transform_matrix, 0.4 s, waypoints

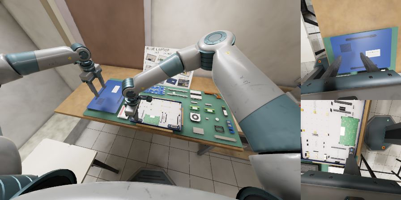R 449 120 42, 1 0 -100, -99 14 -1, 0. L 600 384 121, 0 0 -100, 99 -14 0, 76. Base. Camera 130 8 598, 65 5 -76, 8 -100 0
right matrix: -0.139 -0.990 0.007 0.449 -0.990 0.139 0.003 0.120 -0.004 -0.006 -1.000 0.042; gripper: 0.000
left matrix: 0.139 0.990 0.004 0.600 0.990 -0.139 0.004 0.384 0.005 0.004 -1.000 0.121; gripper: 0.076
base: 0.000 0.000 0.000

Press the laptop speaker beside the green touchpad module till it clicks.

right matrix: -0.139 -0.990 0.000 0.448 -0.990 0.139 0.000 0.118 0.000 0.000 -1.000 0.022
left matrix: 0.139 0.990 0.003 0.601 0.990 -0.139 0.004 0.384 0.005 0.002 -1.000 0.120
